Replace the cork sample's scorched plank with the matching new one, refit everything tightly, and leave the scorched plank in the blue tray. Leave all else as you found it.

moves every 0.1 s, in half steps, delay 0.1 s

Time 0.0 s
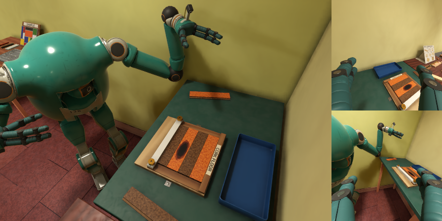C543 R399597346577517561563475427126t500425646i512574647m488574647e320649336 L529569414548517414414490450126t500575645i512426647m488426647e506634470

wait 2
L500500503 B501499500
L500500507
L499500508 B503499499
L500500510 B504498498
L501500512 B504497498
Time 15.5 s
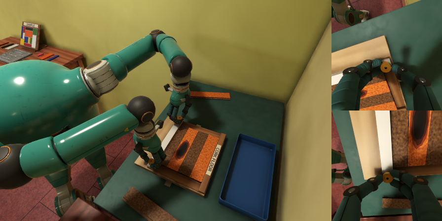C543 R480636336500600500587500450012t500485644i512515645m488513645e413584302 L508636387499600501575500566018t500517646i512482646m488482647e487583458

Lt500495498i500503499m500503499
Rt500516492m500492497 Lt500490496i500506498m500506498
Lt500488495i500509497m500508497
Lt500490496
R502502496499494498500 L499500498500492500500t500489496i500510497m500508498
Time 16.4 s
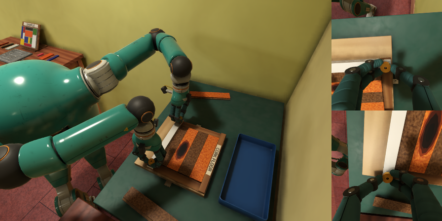C543 R480636335501600500600499493013t500484644i512515646m488514646e413584301 L508636388500600501539499592013t500515645i512484646m488485646e486581458

R502502496498382501500m500496499e500496500 L499500498500384500500e497484502
R502502496497382500500t500511496 L499500498500384500500
R502502496500384500500m500497499 L500500497500384500500t500489496i500507498m500505498e500496500
R502502496500384500500 L500500497500384500500e503514500
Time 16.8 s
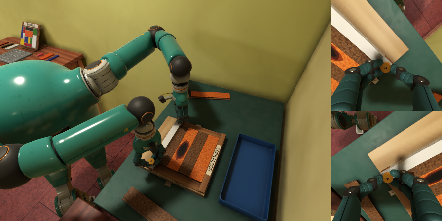C543 R480636335501600500570500572013t500485644i512516646m488514646e413583301 L507636388499600501455499589013t500516645i512484646m488486646e486579458

R502502496500384500500t500510496 L500500497502384499500t500490496
R500502497500382500500t500509496m500495498 L502500496502384499500i500506498m500504498
R502502499500384500500e504498505 L502500496500384497500
R502502499498384501500 L502500496499384498500t500490496
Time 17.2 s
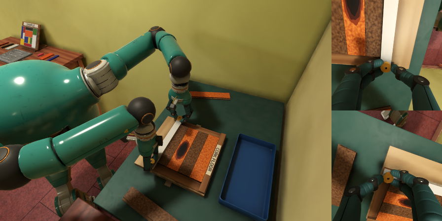C543 R481636335500600501480499598013t500485644i512516646m488516646e413584302 L507636387499600502401499513014t500516645i512485646m488485646e486579458

R502502499497384500500 L503500498499386498500t500489496e501512502
R502502499499382498500 L503500498500386500500t500488495i500507497m500506498
R500502497500382500500 L505500496502384499500
R499502498500384500500e500496500 L506500498502384499500
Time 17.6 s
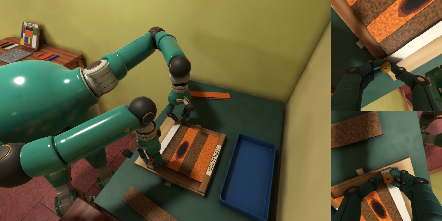C543 R481636335500600501417500556013t500485644i512516646m488516646e414584303 L507636387499600501418500443013t500516645i512485646m488485646e486579457

R499502498500384500500 L506500498502384499500
R500502497497390500500t500507497i500493498m500496499 L504500499500390500500t500491496i500506498m500505498
R500502497497424500500t500503499i500498499m500499500 L504500499499424498500t500497499i500502500m500502500
R499502496500462500500t500499500i500501500m500501500 L503500500500462497500t500501500i500499500m500499500
